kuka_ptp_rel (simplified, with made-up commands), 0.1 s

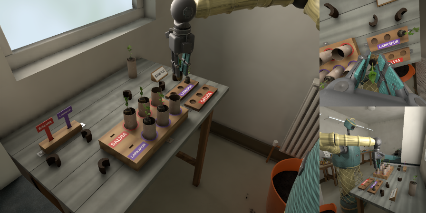R joints 110 52 74 112 101 86 -93, 688 -230 1009, 0 0 -100, -50 -86 0, 22. Torso joints 614. Camera 258 434 1451, 49 -61 -62, -78 -62 0

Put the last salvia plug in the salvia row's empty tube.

PTP_REL {A1 -0.08, A2 -1.73, A3 0.26, A4 -0.87, A5 0.37, A6 0.10, A7 -3.28}
GRIP(19.8)
